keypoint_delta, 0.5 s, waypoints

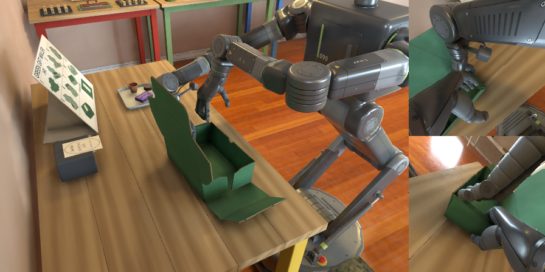R -64 666 859, 0 100 0, 54 0 -84, 5, tips 15 37 124, 21 57 125, 5 57 125, -13 56 121, -28 56 109. L 36 552 916, 35 93 9, 90 -36 25, 68, tips 15 -5 125, 21 -88 125, 4 -88 125, -12 -89 122, -27 -90 109. Base. Camera 1463, 0 59 81, 100 1 0

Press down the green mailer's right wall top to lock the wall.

R500505501503500497497500505t499509497i500498500m500498499r500498499l500500500 L502527499503499502495502500t500500500i500501500m500500500r500500500l500499500 B500500500
